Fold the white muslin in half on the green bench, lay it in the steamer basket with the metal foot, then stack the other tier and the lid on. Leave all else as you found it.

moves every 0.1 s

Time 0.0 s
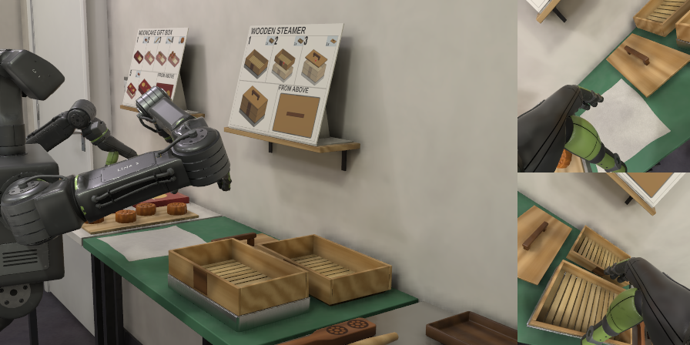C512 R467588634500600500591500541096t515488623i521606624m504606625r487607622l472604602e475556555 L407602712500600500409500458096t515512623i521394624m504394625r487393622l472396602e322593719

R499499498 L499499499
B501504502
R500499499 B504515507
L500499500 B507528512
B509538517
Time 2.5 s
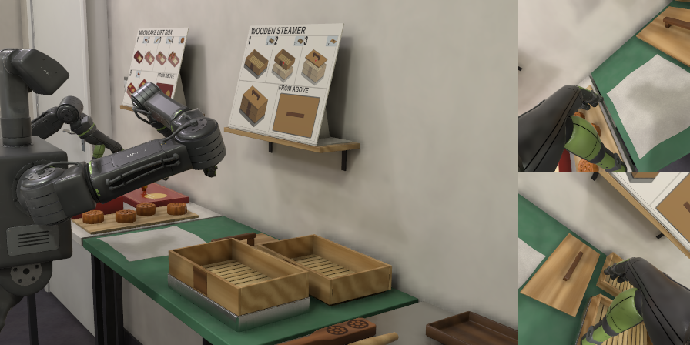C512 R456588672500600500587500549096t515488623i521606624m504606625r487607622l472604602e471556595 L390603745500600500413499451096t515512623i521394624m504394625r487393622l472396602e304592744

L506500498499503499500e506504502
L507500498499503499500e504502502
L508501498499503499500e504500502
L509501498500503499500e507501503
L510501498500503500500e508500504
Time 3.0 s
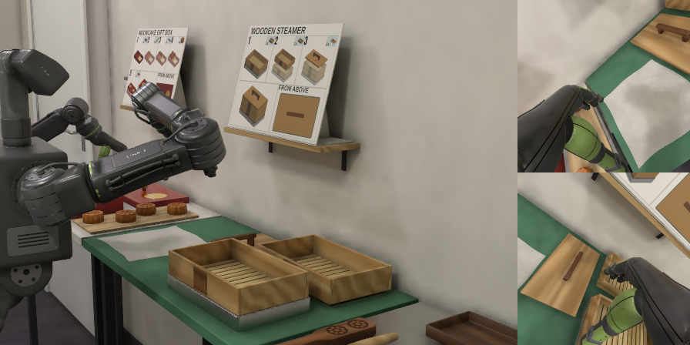C512 R456588672500600500587500549096t515488623i521606624m504606625r487607622l472604602e471556595 L395604744501600498410500456096t515512623i521394624m504394625r487393622l472396602e307592745

L510501498499504500500e505497503
L511501498499504499500e506499503
L511502498499504499500e507500503
L512502499500504499500e506498503
L512502500500503500500e507498504
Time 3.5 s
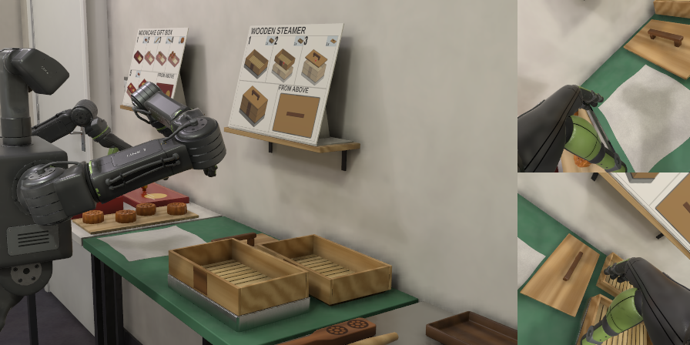C512 R456588673500600500587500549096t515488623i521606624m504606625r487607622l472604602e471556595 L401605744501600497407500463096t515512623i521394624m504394625r487393622l472396602e310590747

L511502500500503500500
L511502500500504499500e507498503
L510502501500503499500e504495502
L509502502500502500500e503492502
L509502503501502500500e502492502
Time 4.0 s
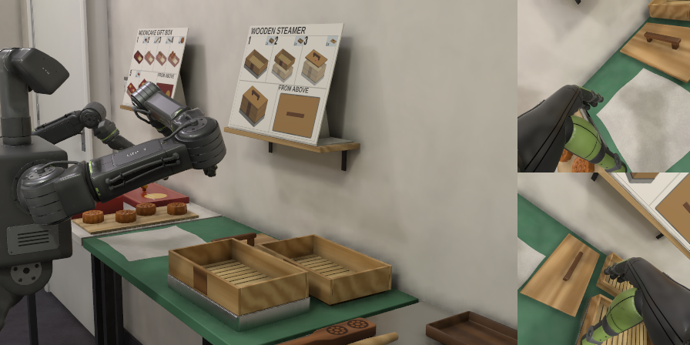C512 R456588673500600500587500549096t515488623i521606624m504606625r487607622l472604602e471556595 L407607746501600496405499468096t515512623i521394624m504394625r487393622l472396602e313588749

L508503504501502500500e502494502
L506503504501502500500e502493502
L505503505e501493501
L504503506501501500500e501495501
L504503506e500494501
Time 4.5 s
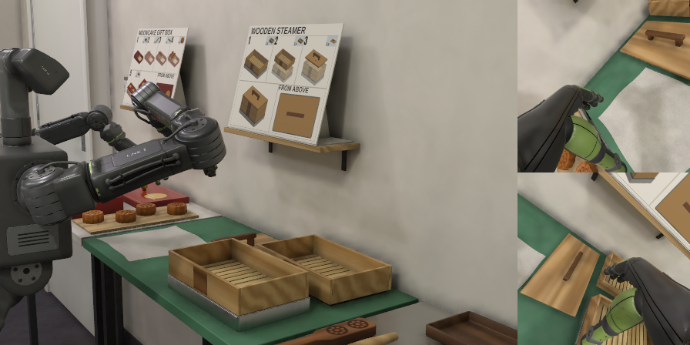C512 R456588672500600500587500549096t515488623i521606624m504606625r487607622l472604602e471556595 L410610749500600498404500471096t515512623i521394624m504394625r487393622l472396602e314585749

L503503505e500494501
L502502506501500500500e500495501
Re499500501 L501502506e499495500
L501502505501500500500e499497500
L501501504e499498501
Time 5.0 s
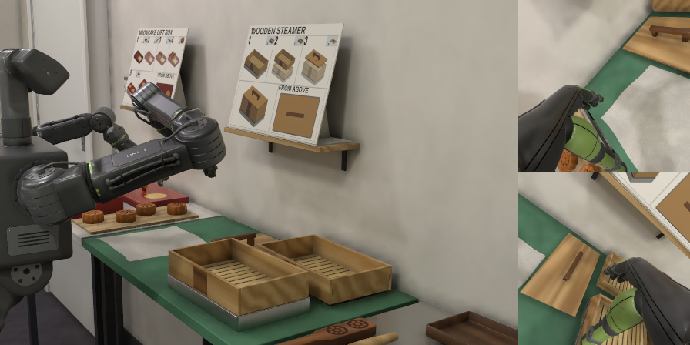C512 R456588672500600500587500549096t515488623i521606624m504606625r487607622l472604602e471556595 L411612753500600499404500471096t515512623i521394624m504394625r487393622l472396602e314582749

L500502504501500500500e499498501
L500501503e499498500
Re499500501 L500500502e499497500
L500500501
L499499500
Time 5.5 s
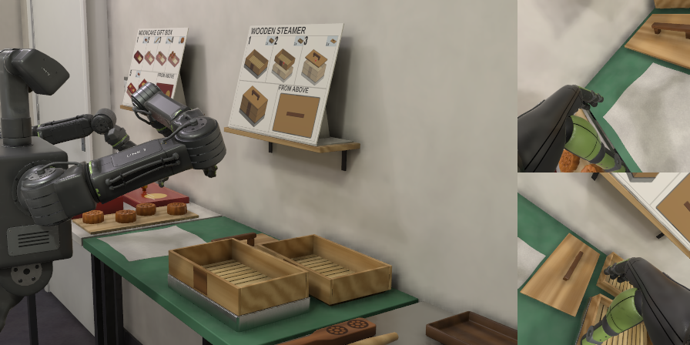C512 R456588672500600500587500549096t515488623i521606624m504606625r487607622l472604602e471556595 L411613755500600500404500471096t515512623i521394624m504394625r487393622l472396602e314581749

hold
L500498499
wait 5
L499498497
hold
hold
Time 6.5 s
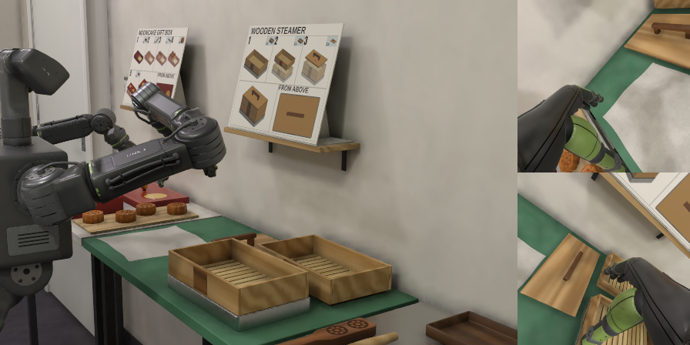C512 R456588672500600500587500549096t515488623i521606624m504606625r487607622l472604602e471556595 L411612755500600500404500471096t515512623i521394624m504394625r487393622l472396602e314581749

R498503502500499500500 L500500499
R495508507500498500500t500505501i500495501m500494500r500494500l500496502e498499507 L500502499t500495501i500505501m500506500r500506500l500504502
R492515515500497500500t500512501i500488501m500488500r500488500l500491505 L500506499t500489501i500512501m500512500r500512500l500509505
R489522521500496500500i500486501m500488500r500488500l500492504 L499510498t500489501i500514501m500512500r500512500l500508504
R486528527500494500500t500513500i500488500m500488500r500488500l501494503 L499513498t500487500i500512500m500512500r500512500l501506503
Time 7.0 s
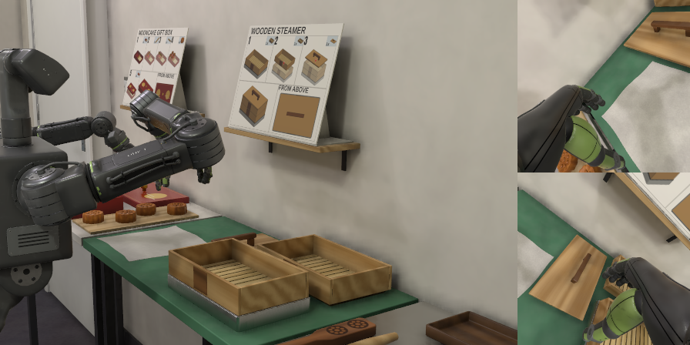C512 R453595679500600500585501553082t515498624i521594626m504596625r488596622l472597606e470557600 L411615755500600500404500471082t515502624i521406626m504404625r488404622l472403606e313581749

R485532531501493500500t500512500i500489500m500488500r500488500l501492503 L500514499t500488500i500511500m500512500r500512500l501508503
R484533532501494500500t500513500i500489500m500488500r500488500l500492502 L500514499t500488500i500511500m500512500r500512500l500508502
R484533532501494500500t500502500i500500499m500497500r500494500l500492502 L500515498t500498500i500500499m500501500r500506500l500509502
R484533532501493500500t500511500i500496500m500498500r500495500l500492500 L499515498t500489500i500504500m500502500r500505500l500508500
R484534532501493500500t500503500i500496500m500495500r500496500l500495500 L499515499501499500500t500497500i500504500m500505500r500504500l500505500
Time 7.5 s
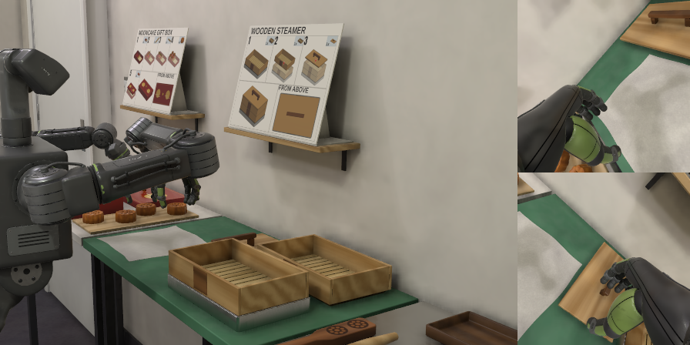C512 R444614698500600500577501563058t515511624i521584625m504584625r488582622l473585609e466567617 L411624755500600500404500471059t515489625i521416625m504415625r488418622l472416609e312582749

R484534531501493499500m500495500l500496500 L500514499t500496500m500505500l500504500
R484533531501493499500t500502500i500498500m500499500 L500515498i500501500m500501500
R486533528501494499500t501516497i500492499m500497499e485524525 L500517499500500499500t501486498i500507499m500502499l500501500
R490533524502495499500t500499500i500499500m500499500e488533520 L501519499501500498500t499500500i500501500m500501500
R494530517503497498500t500496500i500501500e491532512 L502520500501500497500t500492499i500505500m500505500e499501501
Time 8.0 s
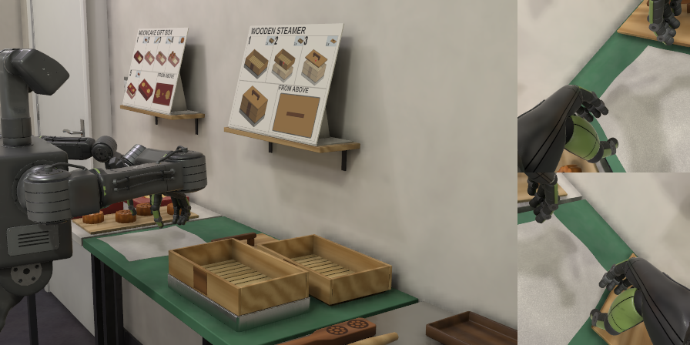C512 R437633715501600501569499572038t516523623i521575625m504578625r488579622l472581609e459580630 L412634756501600501405502470041t516478624i521425625m504421625r488421622l472419609e312583748

R498525509504498497500e494528506 L502520499501500496500t499506500i500497500m500501500
R500517504504499497500e496522503 L502515500501500496500t500504500
R501511500e498517500 L501510499501500497500i500497500m500499500
R501505499 L500504499
hold
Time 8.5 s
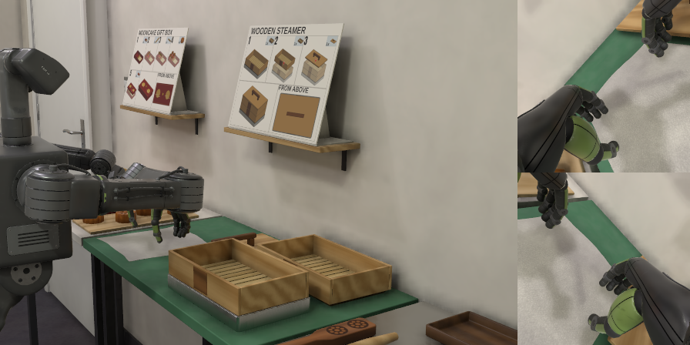C512 R437642718505600505568493573048t515515624i521578625m504579625r488579622l472581609e457590631 L413642756507600502405507470047t515484624i521422625m504422625r488421622l472419609e311583748

hold
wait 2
R499498498
R499497498
R500497498
hold
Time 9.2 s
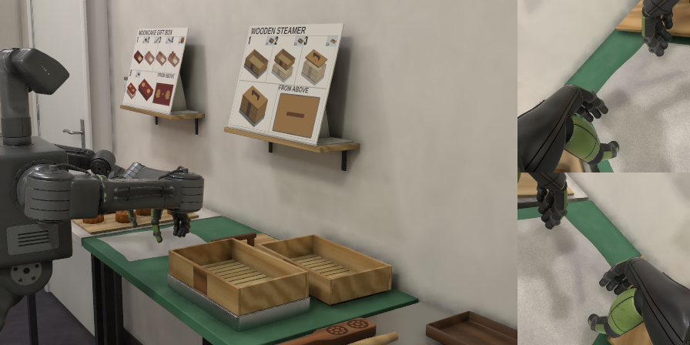C512 R437642718504600505568493573049t515515624i521578625m504579625r488579622l472581609e458590631 L413642756507600502405507470047t515484624i521422625m504422625r488421622l472419609e311583748

hold
hold
R500504499 L499504499
R499510499 L499509500
R499512499 L499511500
R500512499 L499512500
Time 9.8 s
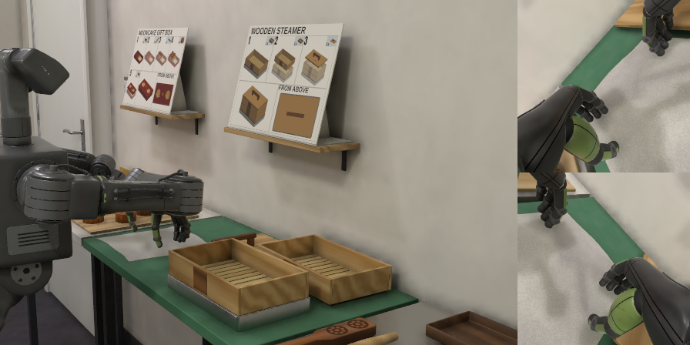C512 R437646718504600505568493573049t515515624i521578625m504579625r488579622l472581609e457592631 L412646756507600502405507470047t515484624i521422625m504422625r488421622l472419609e311584748

R500510499 L500511499
R499508499 L500508499
R499506499e498509500 L499505498
R500505499e497511501 L499506498
Re498508500 L499506499
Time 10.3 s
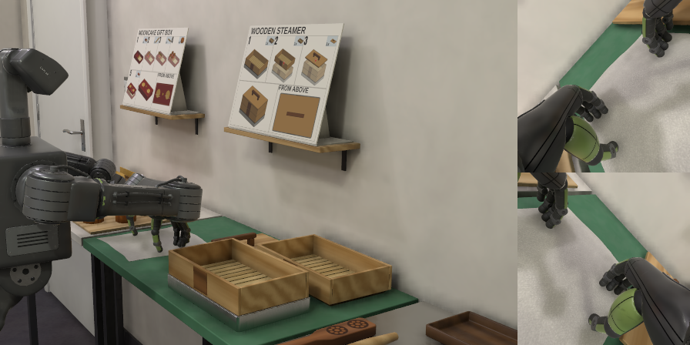C512 R436649718504600505568493573048t515516624i521578625m504579625r488579622l472581609e457596631 L413649756507600503405507470047t514484624i521422625m504422625r488421622l472419609e312585748

hold
Rt500499501 Lt502502501
R500505499501500499500
hold
Rt501499501 Lt502502501
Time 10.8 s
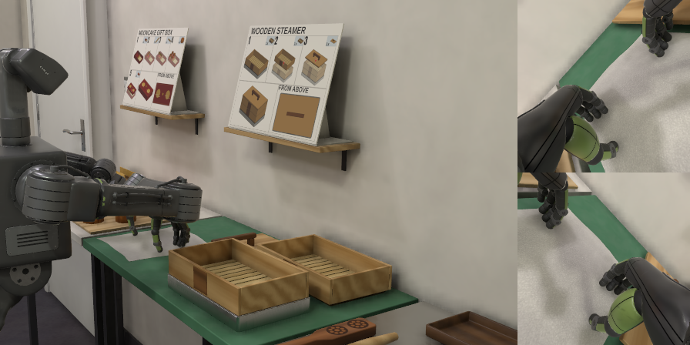C512 R436649718504600505567493574048t514516624i521578625m504579625r488579622l472581609e456596631 L412649756506600502405507470047t514484624i521422625m504422625r488421622l472419609e312585748

R502505499t501504501i500495500m500495500r500495500l500496500 L500506500t501497501i500505500m500505500r500505500l500505500
R503504500t501504500 L501504501t501497500i500502500m500501500r500506500l500506500
R505503501t501501500i500499500m500499500r500495500l500494500 L503503502t501490499i500505500m500502500
R507503503t501508499i500498500m500499500r500496500l500495500 L506502504t502482497i500507499m500503499r500504500l500504500
R509503504t501516498i500496499m500498499r500497500l500496500 L508502504501500498500t501480497i500508499m500504499l500502500
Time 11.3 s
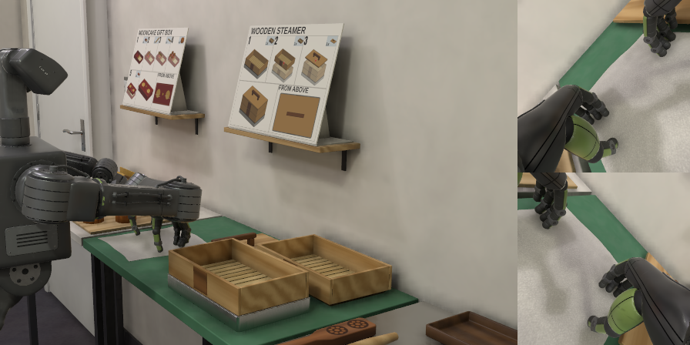C512 R437649719504600505567493574047t515513625i521574625m504575625r488572622l472574609e456596631 L414649757506600502405507470031t516474623i521429625m504426625r488428622l472426609e313585749

R510503504501500498500t502524496i500492499m500496499 L509502504t501483497i500507499m500505499r500504500l500503500
R510503503r500499500l500499500 L508501504t499509502i500496501m500500501r500498500l500498500
R508502503t500498501i500503501m500500501r500503500l500503500 L507500504t499515503
R506500502t499487503r500503500l500503500 L505500503t498517502
R504499501499501502500t498485503 L502501502499500503500t497514501
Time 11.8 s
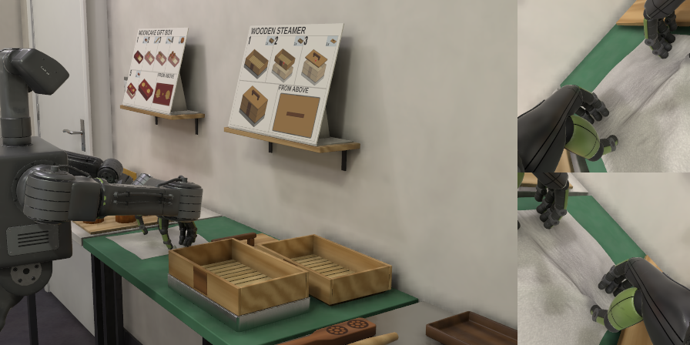C512 R442649721505600506567492573031t518527624i521573625m504573626r488574622l472576609e456596631 L418649759507600502405508470035t517477624i521427625m504427625r488426622l472425609e316586750

R501500500496501504500t497498501i500495500m500495500r500495500l500495500 L499500500499500506500t498501501i500505500m500505500r500505500l500505500
R498500498496500503500t497502501i500495500l500495500 L497500498499500505500t498497501
R497500496t498504500i500494500m500494500r500495500 L496499497t499495500i500506500m500505500r500505500l500505500
R497499496t499504500i500495500m500495500r500495500l500495500 L496499497t499494500i500506500m500505500r500505500l500505500
R497499496t499504500i500495500m500495500r500495500l500495500 L496499497t500494500i500505500m500505500r500505500l500505500
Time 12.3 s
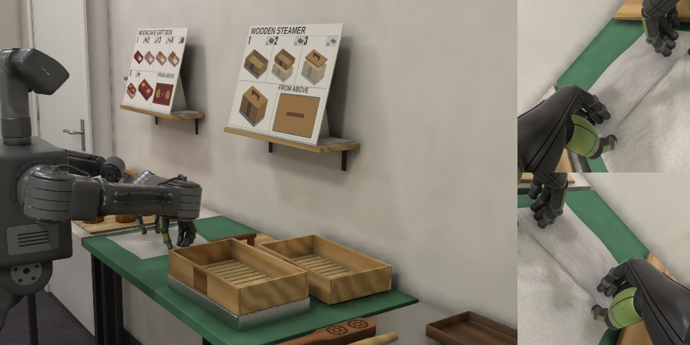C512 R441650721501600501568498573020t515530624i521565626m504566626r488567622l472569609e456595632 L416649759502600501405502470024t515473625i521435626m504434625r488433622l472432609e318587750

R497499496i500494500m500494500r500495500l500495500 L497499497t500495500i500506500m500505500r500505500l500505500
R497499497t500503500i500494500m500494500r500494500l500494500 L497499497t500495500i500506500m500505500r500505500l501505500
R497499497t500504500i500494500m500494500r500495500l500494500 L497499497t500494500i500506500m500505500r500505500l501505500
R497499497t500504500i500494500m500494500r500494500l500494500 L497499497t500495500i500506500m500505500r500505500l500505500
R497499497t500504500i500494500m500494500r500494500l501494500 L497499497t500494500i500506500m500505500r500505500l500505500
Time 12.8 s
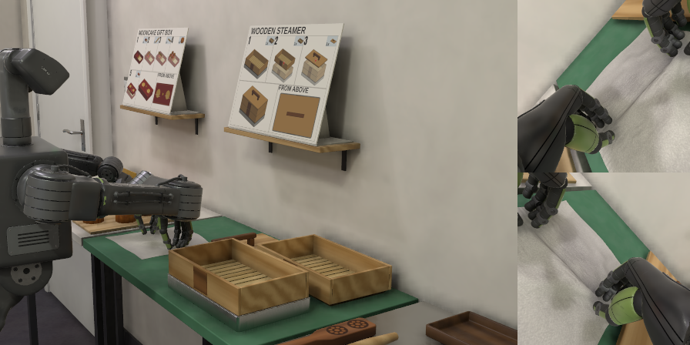C512 R439650719502600502568498573005t515536624i521556626m504557626r488558622l472560609e456595631 L415649758502600501405502470008t514466625i521444626m504442626r488441622l472440609e316586750

R497499497t500504500i500494500m500494500r500494500l501494500 L497499497t501494500i500506500m500505500r500505500l500505500
R497499497t500504500i500494499m500494499r500494500l500494500 L497499497t501494500i500507500m500505500r500505500l500505500
R497499497t500504500i500493498m500494499r500494500l500494500 L498499497t501493500i500507499m500506500r500506500l500505500
R497499497t500505500m500494500r500494500l500494500 L498499497t500493499m500506499r500506500l500505500
Rt500506500 L498499497t501493500m500506500r500506500l500506500
